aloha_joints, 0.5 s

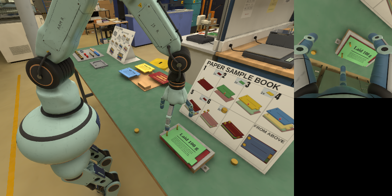R joints 34 27 111 7 37 45, 378 -257 98, 1 1 -100, 11 -99 -1, 136, tips 0 -76 146, 66 38 147, -66 38 146. Torso joints 307. Base. Camera 66 -624 527, 37 73 -58, 88 -47 -2
[0.595, 0.477, 1.938, 0.114, 0.650, 0.779, 0.96, 0.000, -0.076, 0.146, 0.066, 0.038, 0.147, -0.066, 0.038, 0.146, 0.307, 0.000, 0.000, 0.000]

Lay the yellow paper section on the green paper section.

[0.327, 0.401, 2.047, 0.090, 0.604, 1.063, 0.95, 0.000, -0.076, 0.146, 0.065, 0.038, 0.147, -0.066, 0.039, 0.146, 0.307, 0.000, 0.000, 0.000]
